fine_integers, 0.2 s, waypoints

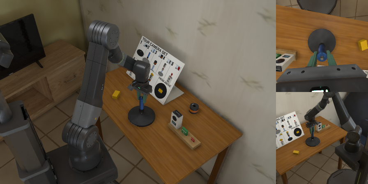R 477 200 146, 0 0 -100, -36 93 0, 31. Base. Camera -45 -709 1165, 35 65 -68, 88 -48 0
47655,19961,14631,5705,-30888,-28,3087,0,0,0

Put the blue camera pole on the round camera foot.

47686,19875,13238,5702,-30888,-32,0,64,-13,1
